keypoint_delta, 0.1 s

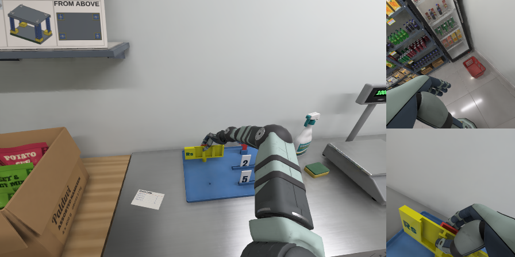R 57 566 688, -54 84 -8, -12 1 99, 19, tips 13 21 105, 17 52 105, 3 53 105, -11 52 102. L -433 115 -337, -30 93 21, -29 -30 91, 81, tips 13 10 103, 18 -89 104, 3 -89 105, -11 -90 102. Base. Head -47 33. Camera 1575, 0 54 84, 100 0 0

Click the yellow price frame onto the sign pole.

R500499500498500514502499484t502520494i500488496m500494498r500497499 L500500500500500499500500499 B500500500
